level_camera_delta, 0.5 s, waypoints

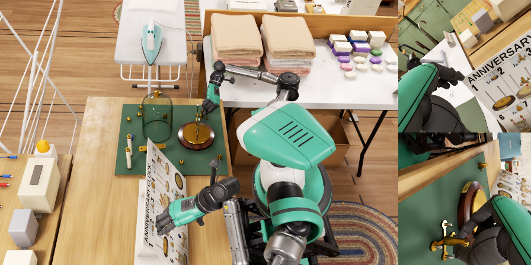R 118 1288 1327, -55 82 -18, 32 0 -95, 2, tips 15 32 124, 16 55 126, 6 44 72, -10 40 64, -21 39 57. L 21 997 565, 0 100 0, 100 0 5, 96, tips 15 12 123, 21 -106 124, 4 -106 125, -13 -107 122, -28 -104 102. Base. Camera 1336, 5 73 68, 100 -7 0

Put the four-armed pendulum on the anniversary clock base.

R501474498500501500498t501508498i501493498m500500494r500500496l500501496 L500500500 B500500500
